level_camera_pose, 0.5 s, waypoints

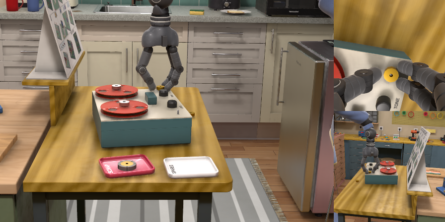R -14 409 1639, 0 100 0, 95 0 31, 23, tips 0 -24 177, 15 22 178, -15 22 178. Base. Camera 512, 1 29 96, 100 -2 0
R497602660500600500595500531023t500500500i500500500m500500500 B500500500

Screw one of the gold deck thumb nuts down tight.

R497602659500600500528500596023 B500500501
